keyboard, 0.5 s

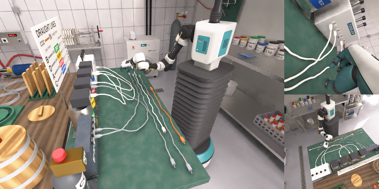R -153 537 1164, -15 86 48, -97 -21 8, 15, tips 15 26 124, 15 68 125, 6 43 74, -10 41 66, -21 39 60. Base. Camera 1444, 0 56 83, 100 1 0

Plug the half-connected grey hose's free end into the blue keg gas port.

B -28 -57 0.0
